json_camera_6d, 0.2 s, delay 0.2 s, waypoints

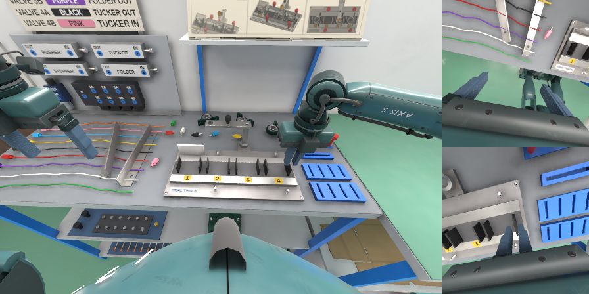R 203 39 449, 0 71 70, 100 3 -3, 13. L -317 9 307, 0 72 69, 100 2 -2, 110. Base. Head 2 44. Camera 409, 0 -72 -70
{"right": {"position": [0.203, 0.039, 0.449], "rotation": [0.038, -0.699, 0.714, 0.999, 0.026, -0.027], "gripper": 0.013}, "left": {"position": [-0.317, 0.009, 0.307], "rotation": [0.030, -0.694, 0.719, 1.000, 0.019, -0.023], "gripper": 0.110}, "base": [0.000, 0.000, 0.000], "head": [0.030, 0.772]}

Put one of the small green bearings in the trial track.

{"right": {"position": [0.212, -0.021, 0.516], "rotation": [0.036, -0.697, 0.716, 0.999, 0.028, -0.024], "gripper": 0.022}, "left": {"position": [-0.317, 0.009, 0.306], "rotation": [0.030, -0.697, 0.716, 1.000, 0.021, -0.021], "gripper": 0.110}, "base": [0.000, 0.000, 0.000], "head": [0.030, 0.772]}
